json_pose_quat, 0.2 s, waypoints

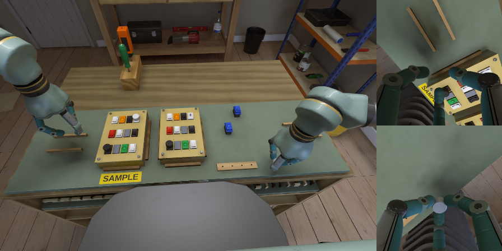R 335 -298 67, 0 0 -100, -97 -26 0, 18, tips 0 -17 146, 15 8 146, -16 9 146. L 446 324 148, 0 0 -100, 100 -1 0, 37, tips 0 27 146, 23 -14 147, -23 -13 147. Base. Head -4 52. Camera 100 -5 576, 61 -4 -79, -7 -100 0
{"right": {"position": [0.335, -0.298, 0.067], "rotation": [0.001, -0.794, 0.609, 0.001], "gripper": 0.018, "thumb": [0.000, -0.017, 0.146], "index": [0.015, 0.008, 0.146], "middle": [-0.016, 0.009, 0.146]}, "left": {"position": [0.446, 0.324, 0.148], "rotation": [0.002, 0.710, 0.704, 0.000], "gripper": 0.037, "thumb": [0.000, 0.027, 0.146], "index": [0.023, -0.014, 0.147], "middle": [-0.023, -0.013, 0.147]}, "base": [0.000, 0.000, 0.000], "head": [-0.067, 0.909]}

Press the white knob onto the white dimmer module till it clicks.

{"right": {"position": [0.353, -0.275, 0.110], "rotation": [0.001, -0.799, 0.601, 0.001], "gripper": 0.003, "thumb": [0.000, -0.011, 0.143], "index": [0.006, 0.003, 0.141], "middle": [-0.006, 0.003, 0.141]}, "left": {"position": [0.445, 0.324, 0.149], "rotation": [0.002, 0.710, 0.704, -0.001], "thumb": [0.000, 0.026, 0.146], "index": [0.022, -0.013, 0.146], "middle": [-0.023, -0.013, 0.146]}}
